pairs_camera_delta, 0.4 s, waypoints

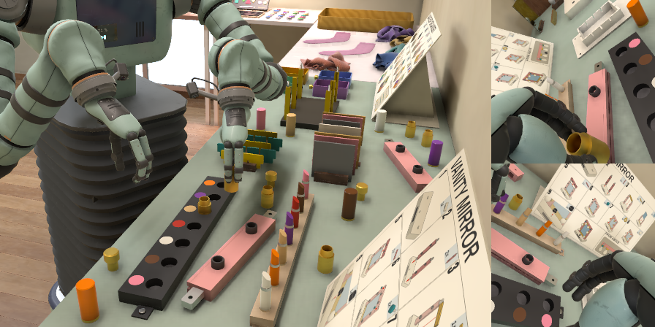R -179 9 758, -1 90 44, 73 31 -61, 40, tips 12 13 105, 21 65 106, 5 65 105. L -24 16 868, -2 90 44, -13 -44 89, 19, tips 13 -23 104, 20 -55 105, 5 -54 105. Base. Camera 513, 1 -90 -43

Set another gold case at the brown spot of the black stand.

R: position x=-47 y=+15 z=-39 rotation rx=-0.2 ry=-4.1 rz=-1.6 grip=+1 thumb thumb_x=+0 thumb_y=-1 thumb_z=+0 index index_x=+0 index_y=+0 index_z=+0 middle middle_x=+0 middle_y=+0 middle_z=+0 | L: position x=-71 y=+72 z=-68 rotation rx=-0.3 ry=+3.6 rz=+1.6 grip=-15 thumb thumb_x=+1 thumb_y=-11 thumb_z=-3 index index_x=-1 index_y=+6 index_z=-2 middle middle_x=+0 middle_y=+6 middle_z=-2
